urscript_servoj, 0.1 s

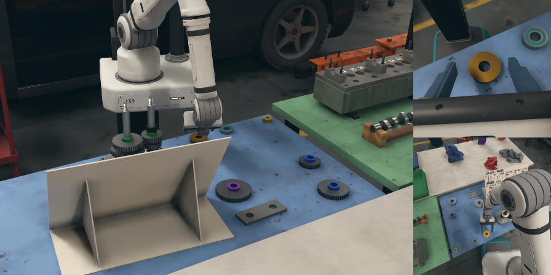R joints -20 46 118 19 63 7, 320 161 59, -74 3 -67, 5 100 0, 73. Torso joints 493. Base. Camera 1887 -135 902, -86 18 -48, 19 98 2
servoj([-0.3455, 0.8031, 2.0594, 0.3248, 1.1001, 0.1206])
rq_move(86)
set_torso([0.493])
set_base([0.000, 0.000, 0.0000])

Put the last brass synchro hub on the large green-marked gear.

servoj([-0.3465, 0.8070, 2.0621, 0.3261, 1.0935, 0.1181])
